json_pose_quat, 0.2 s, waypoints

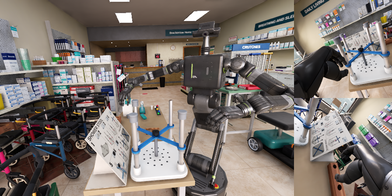R 457 -453 228, 25 7 -96, 94 20 26, 57, tips 15 11 124, 24 83 126, 7 83 125, -10 40 66, -21 39 59. L 459 200 249, 27 -54 -80, -71 45 -54, 13, tips 15 -33 124, 21 -60 125, 4 -60 125, -12 -61 121, -28 -63 110. Base. Camera 1100 361 552, -72 -64 -26, -66 75 -4
{"right": {"position": [0.457, -0.453, 0.228], "rotation": [0.078, 0.622, 0.772, 0.107], "gripper": 0.057, "thumb": [0.015, 0.011, 0.124], "index": [0.024, 0.083, 0.126], "middle": [0.007, 0.083, 0.125], "ring": [-0.010, 0.040, 0.066], "little": [-0.021, 0.039, 0.059]}, "left": {"position": [0.459, 0.200, 0.249], "rotation": [0.001, -0.418, 0.851, -0.317], "gripper": 0.013, "thumb": [0.015, -0.033, 0.124], "index": [0.021, -0.060, 0.125], "middle": [0.004, -0.060, 0.125], "ring": [-0.012, -0.061, 0.121], "little": [-0.028, -0.063, 0.110]}, "base": [0.000, 0.000, 0.000]}

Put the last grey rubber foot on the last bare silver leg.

{"right": {"position": [0.397, -0.506, 0.168], "rotation": [0.130, 0.707, 0.695, 0.018], "thumb": [0.014, 0.010, 0.125], "index": [0.024, 0.082, 0.125], "middle": [0.007, 0.082, 0.125]}, "left": {"rotation": [-0.001, -0.421, 0.850, -0.318], "thumb": [0.014, -0.032, 0.125], "index": [0.021, -0.060, 0.126], "ring": [-0.012, -0.060, 0.122]}, "base": [0.000, 0.000, 0.001]}
